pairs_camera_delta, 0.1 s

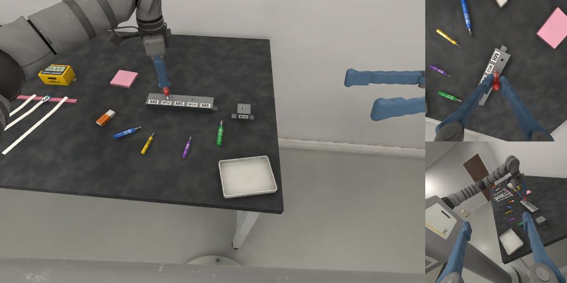R 260 -86 385, -97 1 23, 18 -56 81, 124. L -150 -188 691, 0 56 83, -19 -81 55, 12. Camera 565, 0 -56 -83

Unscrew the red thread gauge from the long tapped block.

R: position x=+0 y=+0 z=+0 | L: position x=+0 y=-1 z=-1 rotation rx=+0.0 ry=-22.7 rz=-33.3 grip=-12
